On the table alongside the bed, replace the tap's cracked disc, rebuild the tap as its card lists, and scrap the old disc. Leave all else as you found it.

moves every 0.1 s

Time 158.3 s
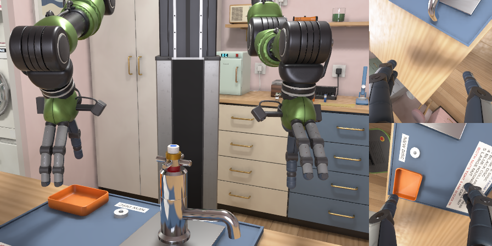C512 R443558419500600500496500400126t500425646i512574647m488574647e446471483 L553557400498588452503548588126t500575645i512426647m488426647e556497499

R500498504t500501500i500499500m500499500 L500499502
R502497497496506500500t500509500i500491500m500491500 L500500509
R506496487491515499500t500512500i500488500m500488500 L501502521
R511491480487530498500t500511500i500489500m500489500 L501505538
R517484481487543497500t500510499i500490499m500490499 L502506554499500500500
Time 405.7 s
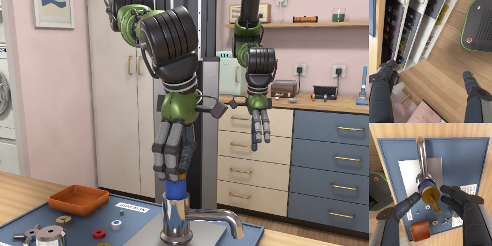C512 R497555402494598480469479407039t500472646i512527647m488528646e469480478 L555571502498590456503544590126t500575645i512426647m488426647e559503597

R497499502501426500500
R497499501500426500500
R497499501500426500500
R498498500500426500500
R498499500500426501500
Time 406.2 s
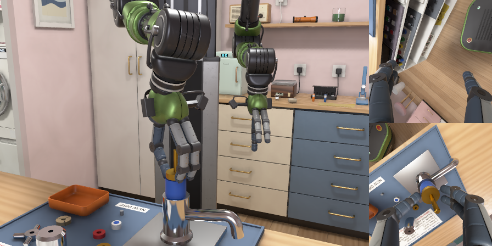C512 R497555402514598485566479428039t500472646i512527647m488528646e472479478 L555571502498590456503544590126t500575645i512426647m488426647e559503597

R498499500500426501500
R498500500500426501500
R498499499500426501500
R499499499500426501500
R500499499499426500500
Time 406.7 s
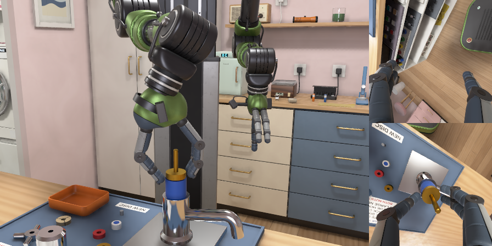C512 R497555402520598505595479522039t500472646i512527647m488528646e472485483 L555571502498590456503544590126t500575645i512426647m488426647e559503597

R501499499499426500500
R501500500499426500500
R501499500499426500500
R501499500499426500500
R501499500499430500500
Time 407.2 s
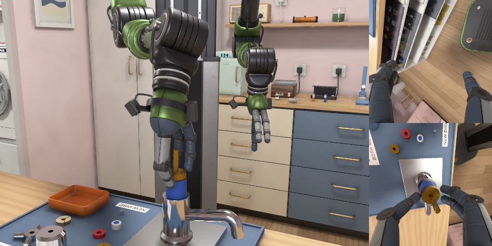C512 R497555402506598520527479594039t500472646i512527647m488528646e469491488 L555571502498590456503544590126t500575645i512426647m488426647e559503597

R500499500499450500500
R499499500499472500500
hold
hold
hold
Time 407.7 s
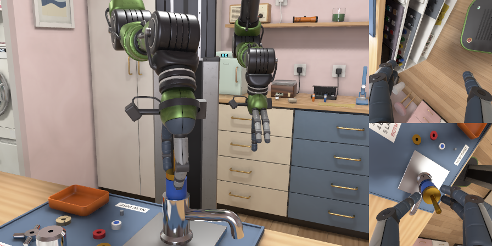C512 R497555401496598520483480596039t500472646i512527647m488528646e468493489 L555571502498590456503544590126t500575645i512426647m488426647e559503597

hold
R500499501500502500500t500506500i500494500m500496501
R500499501500503500500
R500499501500504500500t500506500m500495500
R499499501500503500500i500499500m500494500
R499499501500503500500t500501499m500494499
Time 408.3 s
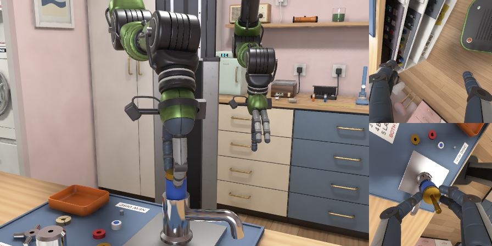C512 R497555401497598520487480597030t500476646i512524647m488524647e468492489 L555571502498590456503544590126t500575645i512426647m488426647e559503597

R499499501500507500500t500507498i500495499m500496499
R498500502500526500500t500512496i500490497m500493497
R498500502500548500500m500492497
R497500502500565500500
R497499503500572500500t500512496
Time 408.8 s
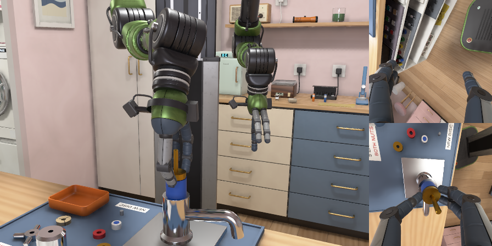C512 R497555401508598519538479590028t500478645i512522647m488523647e469492488 L555571502498590456503544590126t500575645i512426647m488426647e559503597

R497499503500573500500t500513495i500490497m500491497
R497499504500574501500t500515495i500489497m500490497
R498499504500574501500m500489497
R499499504500574501500i500488496
R499499504501574500500
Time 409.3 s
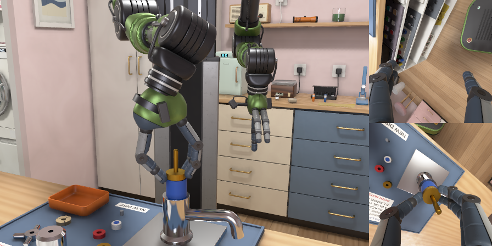C512 R496555402520598502597480512027t500478645i512522647m488522647e472486484 L555571502498590456503544590126t500575645i512426647m488426647e559503597

R500499504501574500500
R501499504501574500500
R501499504501574500500
R502499503501574500500
R502499503501574499500
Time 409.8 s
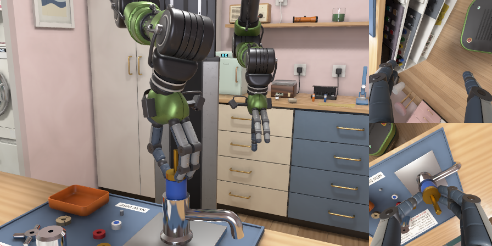C512 R497555403511598483558480421027t500478645i512522646m488522647e472479478 L555571502498590456503544590126t500575645i512426647m488426647e559503597

R502499502501574499500
R503499502500574499500
R503499501500574499500
R503499500500574499500
R502499499500574499500
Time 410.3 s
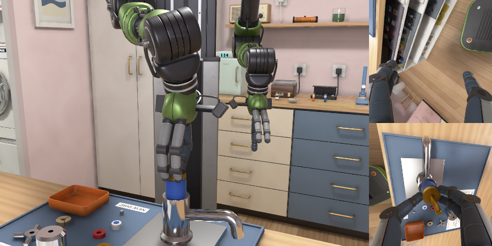C512 R497555403493598481470480407027t500478645i512522646m488522647e470480478 L555571502498590456503544590126t500575645i512426647m488426647e559503597

R502499499500574499500
R502499498499574499500
R501499498499574499500
R500499498499574499500
R499499498499574499500
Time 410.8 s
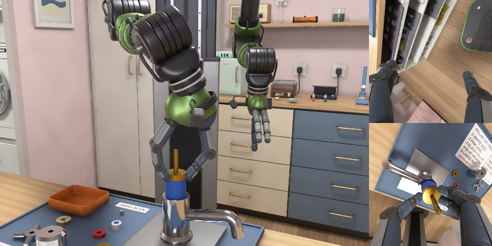C512 R498555402480598499403480490027t500478645i512522646m488522647e467487483 L555571502498590456503544590126t500575645i512426647m488426647e559503597

R499499498499574500500
R498499498499574500500
R498499499499573500500
R497499499499569500500
R498499499499550500500
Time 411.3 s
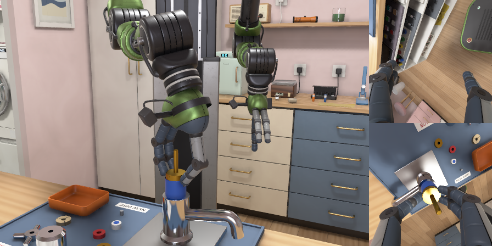C512 R498555401489598517441480578027t500478645i512522646m488522647e467492488 L555571502498590456503544590126t500575645i512426647m488426647e559503597

R499499500499528501500
hold
hold
R499499501500498499500
hold
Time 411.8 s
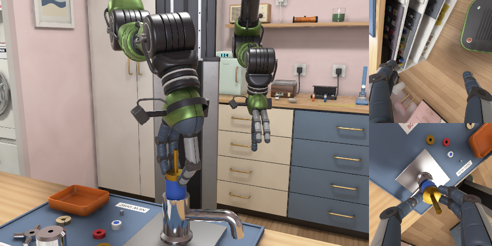C512 R498555401491598517453481586027t500479645i512523647m488523647e467493489 L555571502498590456503544590126t500575645i512426647m488426647e559503597

hold
hold
hold
R499500501501500502500t500507498i500494498m500494498
Rt500499500i500499500m500499500
R499500502501499502500t500498500i500501500m500501500
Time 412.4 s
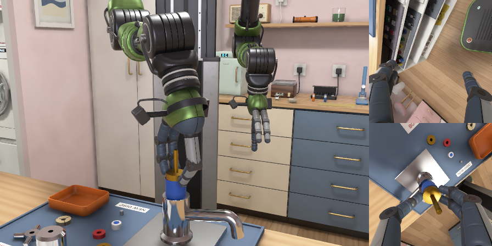C512 R498555401491598517452480585029t500477645i512524647m488524647e467492488 L555571502498590456503544590126t500575645i512426647m488426647e559503597

R499499502499496500500t500497500i500502500m500503500
R498499503492481494500t500497500i500504500m500504500
R498498505485463487500t500497500
R498498505487445486500
R499498504493433490500t500498500
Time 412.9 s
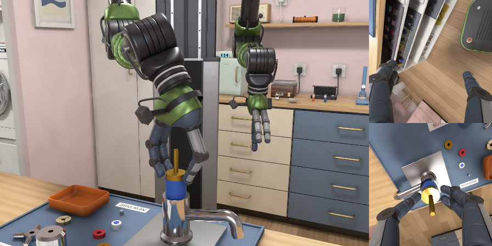C512 R497555402496600504425494565037t500473645i512527647m488527647e462499495 L555571502498590456503544590126t500575645i512426647m488426647e559503597

R499498501498427495500
R501499500500425497500
R501498500500429498500t500499500m500500499
R501498501501434498500
R500498502501447499500
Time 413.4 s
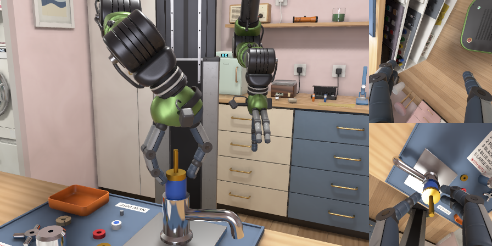C512 R498555402499600500408499462039t500472645i512528647m488527646e462485480 L555571502498590456503544590126t500575645i512426647m488426647e559503597

R500497503501467499500
hold
R499498502500495500500
hold
hold
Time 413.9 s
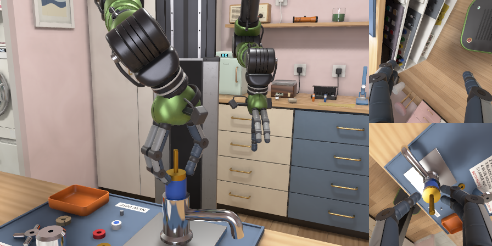C512 R498555402499600501418500443039t500472645i512528647m488527646e464475473 L555571502498590456503544590126t500575645i512426647m488426647e559503597

hold
R499499501500502500500t500503500i500496499m500497500
R499499502500503500500t500504500i500494499m500496500
R499499502500504500500t500504500m500496500
R500499502499504500500t500504500i500495500m500496500
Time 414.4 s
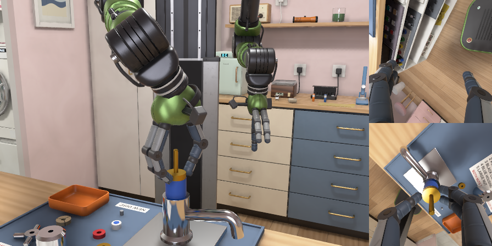C512 R498555402499600501416500445032t500475645i512524646m488524646e464476474 L555571502498590456503544590126t500575645i512426647m488426647e559503597

Rt500504500i500501500m500496500
R500500501500507500500t500499500i500501500m500496500
R500500501500525500500t500502500i500498500m500499500
R499500500500546500500t500507498i500492498m500495498
R499500501499562500500
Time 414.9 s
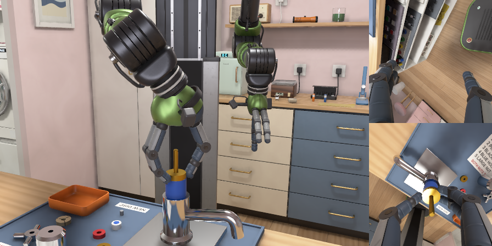C512 R498555402498600501403499475028t500477645i512521646m488523646e463484479 L555571502498590456503544590126t500575645i512426647m488426647e559503597

R499499501499569500500t500509497m500492498
R499498501499571500500t500510497i500495499
R500498501499569500500t500512496i500494498m500492498
R499499501500500500500t500513495i500493498m500491497
hold
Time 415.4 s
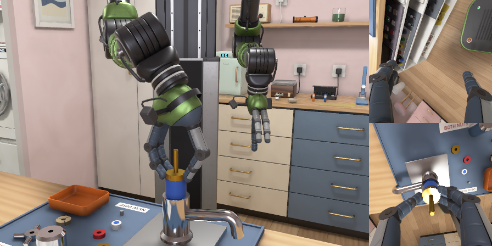C512 R497555402498600502410497544026t500477645i512521646m488521646e461498494 L555571503498590456503544590126t500575645i512426647m488426647e559503597

Rt500512496i500492498
Rm500493498
R499499501
hold
Rm500492498
R499499501500500500500t500506498i500496499m500496499
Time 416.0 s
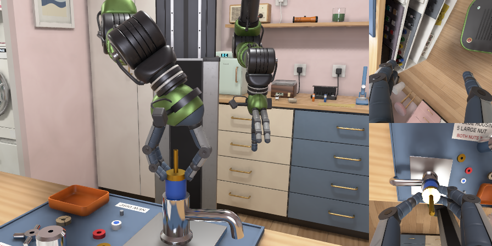C512 R498555402498600502403498526027t500477645i512521646m488521646e461495490 L555571502498590456503544590126t500575645i512426647m488426647e559503597

R499499501500501500500t500499500i500501500m500501500
R499499501500502500500t500498500i500502500m500502500
R499499501500503500500t500497500i500503500m500503500
R499499501500503500500t500497500i500504500m500504500
R500497501500503500500t500491500i500509500m500509500
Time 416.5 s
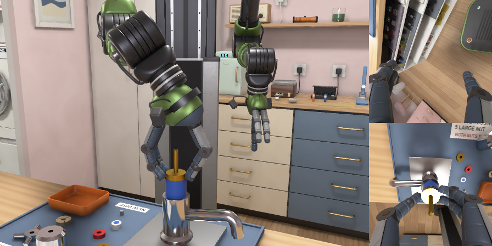C512 R497555402498600502404498529035t500473645i512525646m488525646e461495490 L555571502498590456503544590126t500575645i512426647m488426647e559503597

R500489501t500486500i500514500m500514500
R500477501500502500500i500512500m500512500
R500463501i500508500
R499452501m500504500
R489453499499504500500
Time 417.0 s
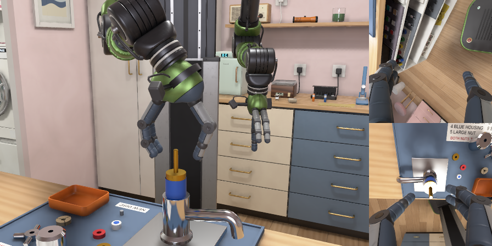C512 R497543402498600502405498531061t500460645i512538646m488538646e461495490 L555571502498590456503544590126t500575645i512426647m488426647e559503597

R474463495499509500500t500500501
R456486491500518500500
R441510487500525499500
R434531486500530499500
R433544486499532500500
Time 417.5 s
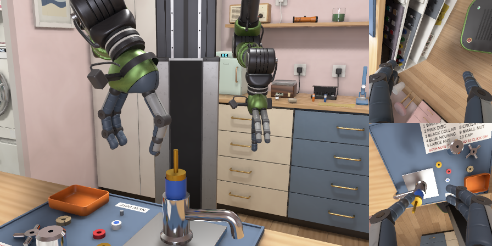C512 R478542397500600502418499558061t500460646i512538646m488539646e454497491 L555571502498590456503544590126t500575645i512426647m488426647e559503597

R436549486499532500500
R438552487499532500500
R440551487499530500500
R443549488498529501500
R451542489498525501500
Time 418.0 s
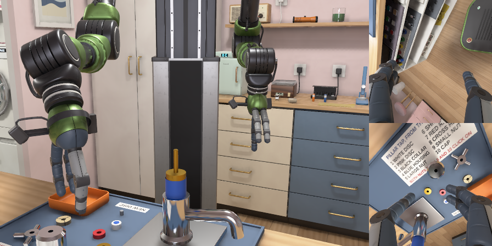C512 R452563391501600501451499587061t500460646i512538646m488539646e446499492 L555571502498590456503544590126t500575645i512426647m488426647e559503597

R461533492499520501500
R475521495499513501500
R487510498
hold
hold
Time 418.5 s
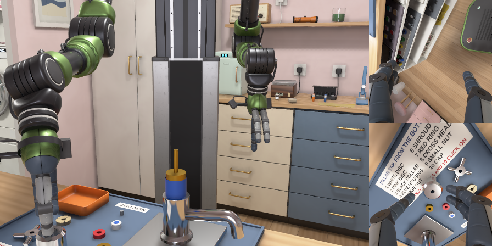C512 R444571389500600500465500594061t500460646i512538646m488539646e443497490 L555571502498590456503544590126t500575645i512426647m488426647e559503597

hold
hold
hold
R501499501
R502499501
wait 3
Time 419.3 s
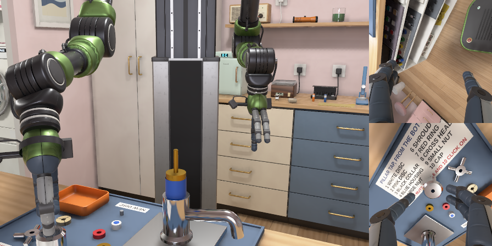C512 R444571389500600500464500593061t500460646i512538646m488539646e443497490 L555571502498590456503544590126t500575645i512426647m488426647e559503597

R500501501
R500511503500501499500
R500522505500502499500
R500527505
R500525503
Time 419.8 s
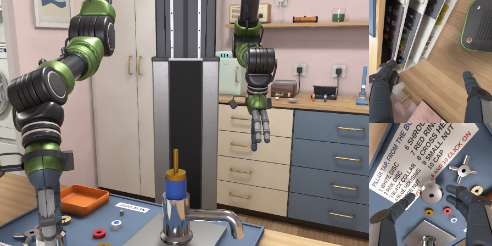C512 R444578390501600500466500594061t500460646i512538646m488539646e443496490 L555571502498590456503544590126t500575645i512426647m488426647e559503597

R500516502
hold
R500502501
hold
hold
hold
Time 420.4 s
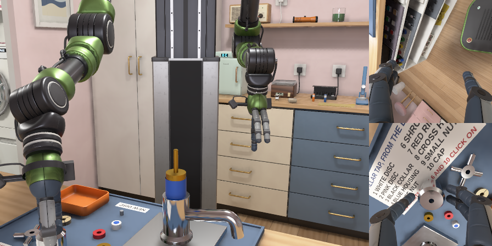C512 R444581390500600500466500594061t500460646i512538646m488539646e443495488 L555571502498590456503544590126t500575645i512426647m488426647e559503597

Rt500505500i500495501m500495501
hold
Rt500505500i500495500m500495500
Rt500505500i500495500m500495500
Rt500505500i500494500m500495500
Rt500505500m500495500
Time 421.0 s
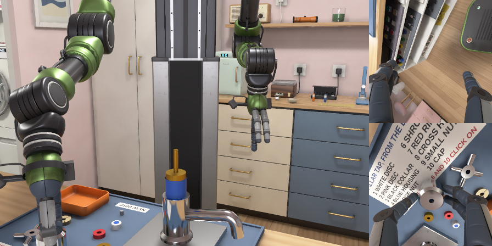C512 R444581390500600500466500594047t500467646i512531647m488532647e443495488 L555571502498590456503544590126t500575645i512426647m488426647e559503597

Rt500506500i500494500m500495500
Rt500501500i500499500m500495500
Rt500514496i500489497m500489498
Rt500529488i500478492m500479493
Rt500539480i500469488m500470488
Rt500537482
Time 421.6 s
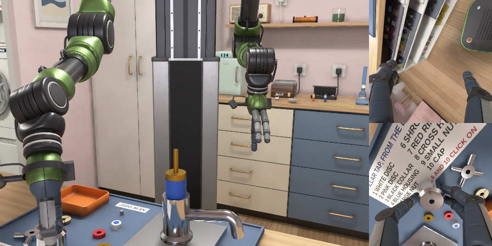C512 R444581390500600500466500594040t500472645i512528646m488529647e443495488 L555571502498590456503544590126t500575645i512426647m488426647e559503597

Ri500468488m500468488
hold
R501492501
R502481501
R510466503
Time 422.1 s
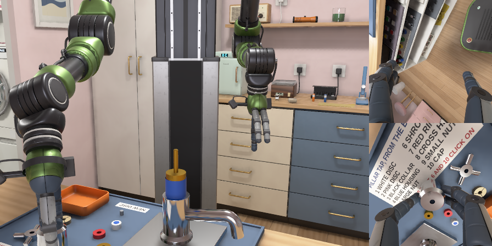C512 R445578390501600500466500594039t500473644i512528646m488529647e443496489 L555571502498590456503544590126t500575645i512426647m488426647e559503597

R523453506500498500500
R537444510500496500500
R547439512500494500500
R552437513500494500500
R553438513500493500500
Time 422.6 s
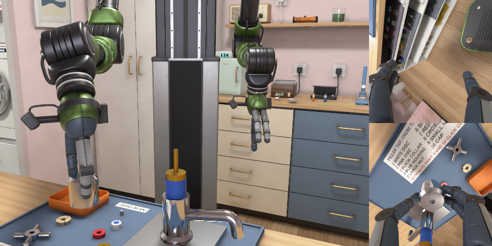C512 R461555394500600499460501592039t500473644i512528646m488529647e448502496 L555571502498590456503544590126t500575645i512426647m488426647e559503597

R556440513500493500500
R558444514501493500500
R562453515501494500500
R565465515501494500500
R561479514500495500500
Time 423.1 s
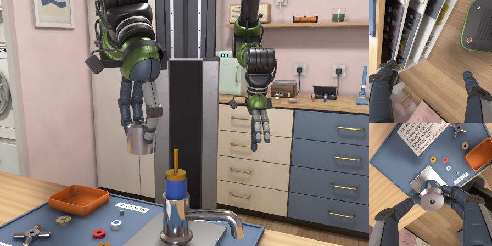C512 R486535399500600500452500588039t500473644i512528646m488529647e458501497 L555571502498590456503544590126t500575645i512426647m488426647e559503597

R550490512500496500500
R534496509500497499500
hold
hold
hold
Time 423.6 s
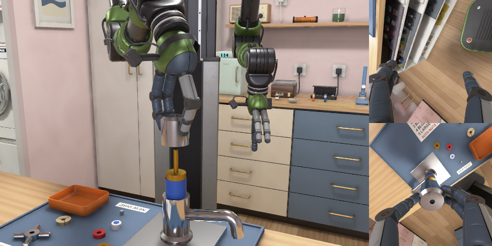C512 R497534402500600500449500586039t500473644i512528646m488529647e463500497 L555571502498590456503544590126t500575645i512426647m488426647e559503597

hold
R500500501t500535484m500467487
R500501501
R500510501
R500521500
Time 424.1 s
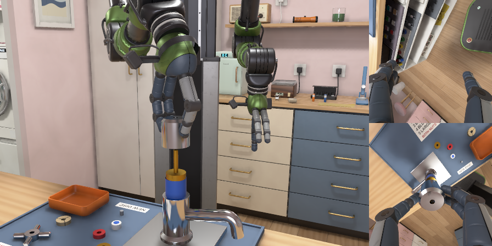C512 R497534402501600500449500586039t500473644i512528646m488529647e463500497 L555571502498590456503544590126t500575645i512426647m488426647e559503597

R500531500
R500533500
R500528501
R500522501
R500521501
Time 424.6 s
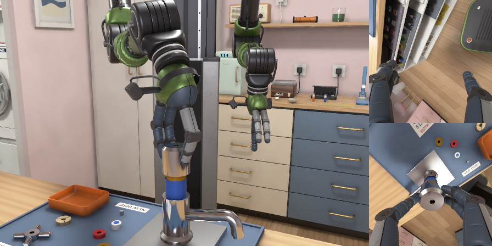C512 R498547401501600500449500586039t500473644i512528646m488529647e463501498 L555571502498590456503544590126t500575645i512426647m488426647e559503597

R500524501
R499526501
R499525501
R499521501
R500517501
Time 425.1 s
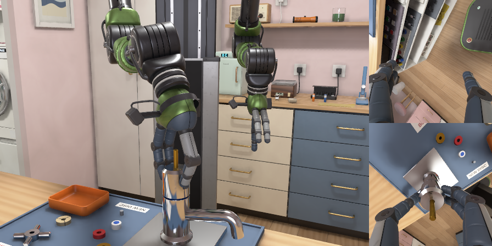C512 R497557401501600500449500586039t500473644i512528646m488529647e462502499 L555571502498590456503544590126t500575645i512426647m488426647e559503597

R500514501499500500500
R500516501
R500516501t500536483i500469489m500469489
hold
hold
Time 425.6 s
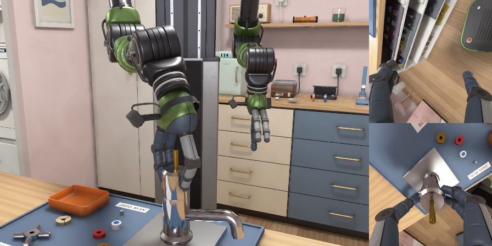C512 R498558401500600499449501586039t500473644i512529646m488529646e463501498 L555571503498590456503544590126t500575645i512426647m488426647e559503597

hold
R499506501
R499499501
R499497501
hold
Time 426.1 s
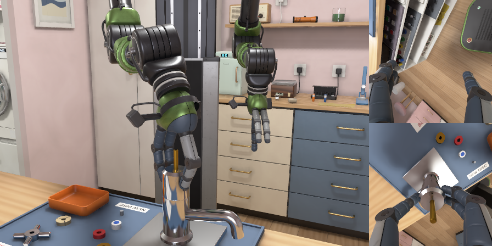C512 R498558401500600501449499586039t500473644i512529646m488530646e463502498 L555571502498590456503544590126t500575645i512426647m488426647e559504597

hold
hold
Rt500530487i500473492m500473492
Rt500525493i500478495m500478495
Rt500500505i500498503m500500504
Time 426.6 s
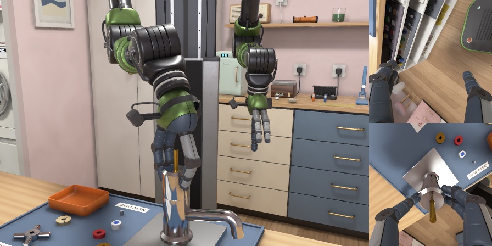C512 R498557401500600500449500586040t500473645i512529647m488530646e462502499 L555571502498590456503544590126t500575645i512426647m488426647e559503597

Rt500472506i500529504m500523504
R500500501t500457501i500540501m500541500
Rt500461497i500534498m500538497
Rt500477496i500520496
Rt500489497i500511497m500510497
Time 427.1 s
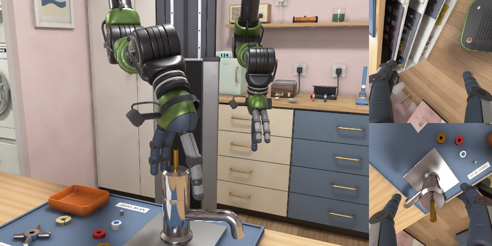C512 R498557401501600500449501586123t500429647i512568648m488571647e462502499 L555571502498590456503544590126t500575645i512426647m488426647e559503597

Rt500494498
R499497502t500502499i500498499m500497500
R499488501t500511499i500489499m500488500
R499477501t500512500
R499462500t500511499i500490499m500490499
